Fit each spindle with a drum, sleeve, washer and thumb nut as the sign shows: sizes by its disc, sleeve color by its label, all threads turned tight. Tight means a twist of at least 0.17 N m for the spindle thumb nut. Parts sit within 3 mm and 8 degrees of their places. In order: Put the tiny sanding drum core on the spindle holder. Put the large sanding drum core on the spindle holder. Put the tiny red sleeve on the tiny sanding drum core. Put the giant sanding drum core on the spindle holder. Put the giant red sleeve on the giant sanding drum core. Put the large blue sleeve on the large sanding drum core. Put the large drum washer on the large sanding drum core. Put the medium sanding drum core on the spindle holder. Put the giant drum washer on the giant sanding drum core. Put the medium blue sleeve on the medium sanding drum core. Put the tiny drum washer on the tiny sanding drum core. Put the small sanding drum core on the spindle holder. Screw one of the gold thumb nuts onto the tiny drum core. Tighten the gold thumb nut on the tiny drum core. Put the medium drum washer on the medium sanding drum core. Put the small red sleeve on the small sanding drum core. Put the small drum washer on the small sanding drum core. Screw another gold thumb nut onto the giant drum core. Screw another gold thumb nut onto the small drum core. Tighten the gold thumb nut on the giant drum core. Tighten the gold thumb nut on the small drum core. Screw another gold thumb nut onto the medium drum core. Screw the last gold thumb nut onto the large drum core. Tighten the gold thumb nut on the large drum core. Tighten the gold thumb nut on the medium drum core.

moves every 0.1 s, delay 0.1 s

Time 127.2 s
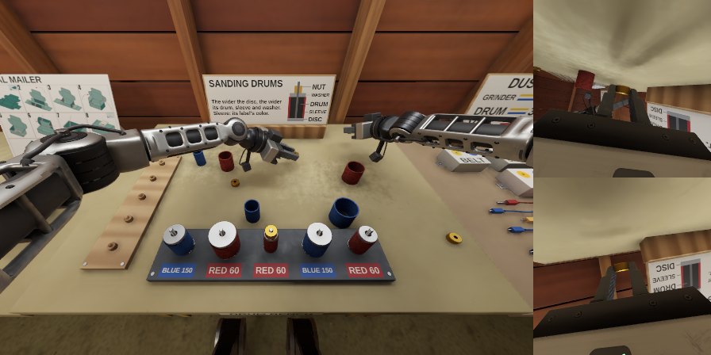C547 R575586387472553580406501467025e612528281 L521590357583553516482500598024e422547302 E500547

R490496465499488501500 L482490467500517500500
R492497472500490500500e516504478 L485493473499514500500
R492497473500490500500e519520474 L486493474499513500500
R491495464500487500500 L481491467500517500500
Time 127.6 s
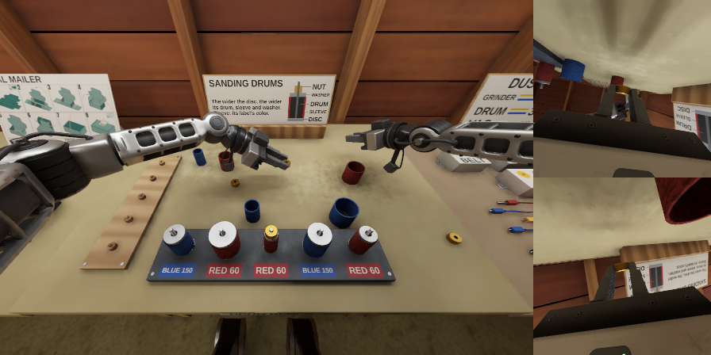C547 R571585373460553574412500453025e619527271 L514586344585553497504500600024e414547298 E500547

R487491453500483500500 L474488457500522500500
R486489446500481500500 L470486450500525500500
R485489445501480500500 L469485448499526500500
R486491445500480500500 L468485449499526500500e482492490
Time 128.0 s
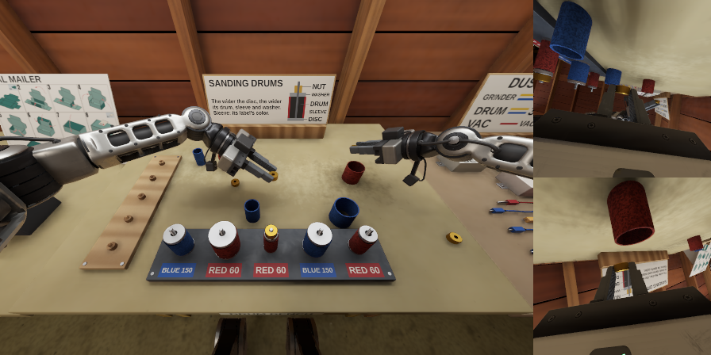C547 R566580352442553562427500432025e627532255 L502580324579553469537500593024e405546294 E500547

R486491444500481500500 L468486449499526500500e484491491
R486491444500481500500 L468485450500526500500e486493491
R487491444500480500500 L468486451500526500500e487493491
R487491444500480500500 L470487456499523500500
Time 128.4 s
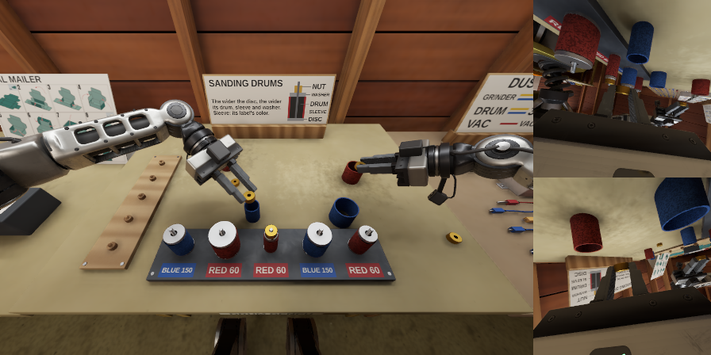C547 R560577331429553546446500416025e629531244 L490575305564553445565500576024e399544290 E500547

R487492443499480500500 L475489463499519500500
R488492444499481500500 L482494474500514500500
R489492446500481500500 L488499483500510500500
R490494452500483500500 L494502491
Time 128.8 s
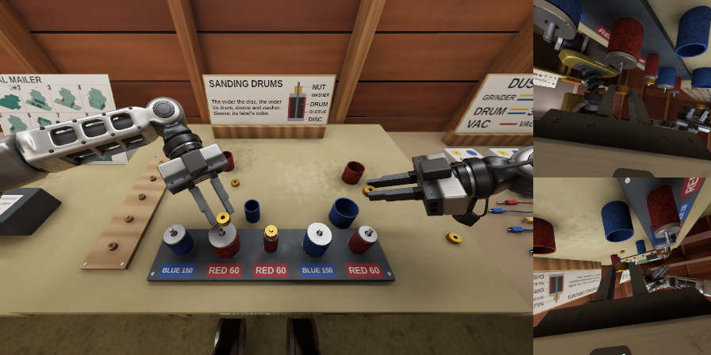C547 R554573304418553522475501403025e630528229 L480572291548553430583500556024e395542287 E500547

R492495459499486500500 L498502497
R494498470499490500500 L500502500
R497501481499494500500e500502493
R499503491500496500500
